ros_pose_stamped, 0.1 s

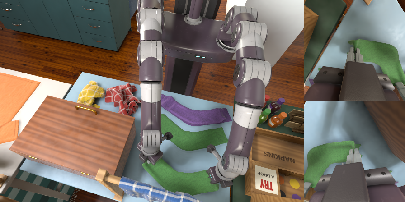R 600 -42 855, 4 -2 -100, -49 -87 -1, 4. L 610 237 856, 5 2 -100, 47 -88 0, 7. Base. Camera 816 18 1657, -53 -13 -84, -26 96 1
right_pose: {position: {x: 0.6000, y: -0.0422, z: 0.8547}, orientation: {x: 0.967, y: -0.255, z: 0.023, w: 0.002}}
right_gripper: {position: 0.0035}
left_pose: {position: {x: 0.6095, y: 0.2372, z: 0.8562}, orientation: {x: -0.970, y: -0.240, z: -0.024, w: 0.005}}
left_gripper: {position: 0.0067}
base: {forward: 0.0000, left: 0.0000, turn_left: 0.000}

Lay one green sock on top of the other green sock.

right_pose: {position: {x: 0.5812, y: -0.0426, z: 0.8766}, orientation: {x: 0.967, y: -0.256, z: 0.001, w: -0.002}}
right_gripper: {position: 0.0007}
left_pose: {position: {x: 0.5906, y: 0.2370, z: 0.8770}, orientation: {x: -0.971, y: -0.240, z: -0.005, w: 0.003}}
left_gripper: {position: 0.0080}
